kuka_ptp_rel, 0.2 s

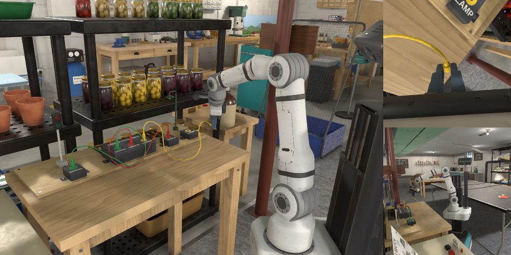R joints 60 9 103 -11 51 -53, 291 -472 108, 1 -33 -94, -3 -94 33, 11. Torso joints 289. Base. Camera 406 851 592, -1 -94 -35, -100 0 3

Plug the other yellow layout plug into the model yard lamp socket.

PTP_REL {A1 1.02, A2 0.81, A3 -1.29, A4 5.34, A5 -2.64, A6 2.08}
GRIP(0.5)
